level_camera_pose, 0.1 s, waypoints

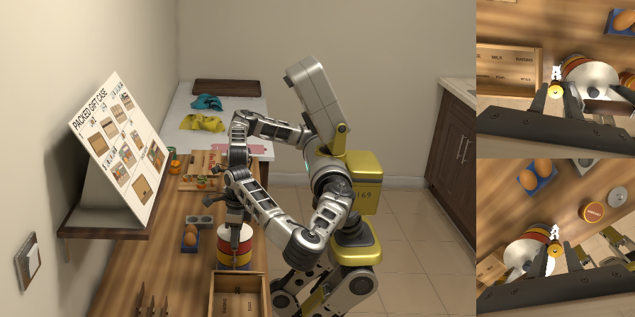R 17 818 1285, 0 100 0, 39 0 92, 31. L 18 818 1144, 0 100 0, 15 0 99, 30. Base. Camera 981, 1 43 90, 100 -3 0
R504705571500600500539500592031 L504705536500600500515500599030 B500500500

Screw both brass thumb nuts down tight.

R504705571500600500455500589031 L504705536500600500432500573030
